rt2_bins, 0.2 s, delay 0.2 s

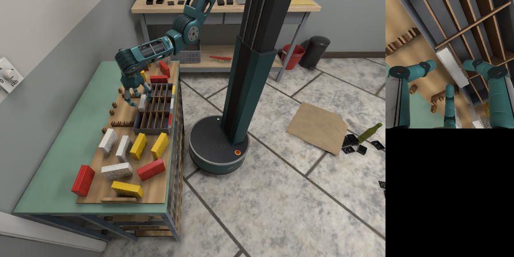R 535 99 939, -4 0 -100, -19 98 0, 58, tips 0 -37 153, 32 18 152, -32 18 152. Base. Camera 495 778 1505, -19 -59 -78, -95 32 -1

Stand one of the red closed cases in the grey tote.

0 124 90 130 128 128 118 153 128 128 128 128 128 128 128 128 128 128 128 128
